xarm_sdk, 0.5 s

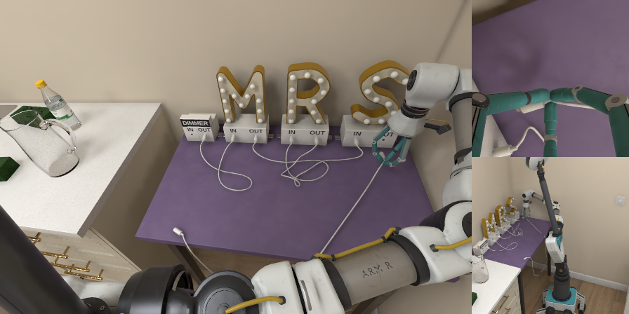R 547 -662 57, 6 1 -100, -52 85 -2, 2, tips 0 -7 199, 5 3 198, -9 5 199. Base. Camera 6 -275 696, 68 11 -72, 2 -99 -13
arm.set_servo_cartesian([546.6, -661.7, 56.5, -178.8, 3.5, -148.3])
arm.set_gripper_position(12)
arm.move_thumb(0.0, -7.3, 198.5)
arm.move_index(4.8, 2.9, 198.2)
arm.move_middle(-8.5, 5.2, 199.2)
base.move(0.0, 0.0, 0.0)

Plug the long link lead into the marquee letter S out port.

arm.set_servo_cartesian([588.6, -690.9, 41.0, -177.7, 3.8, -153.0])
arm.set_gripper_position(0)
arm.move_thumb(0.0, 3.2, 195.1)
arm.move_index(-6.8, -3.1, 192.8)
arm.move_middle(7.7, -3.9, 193.0)
base.move(0.1, 0.1, 0.0)
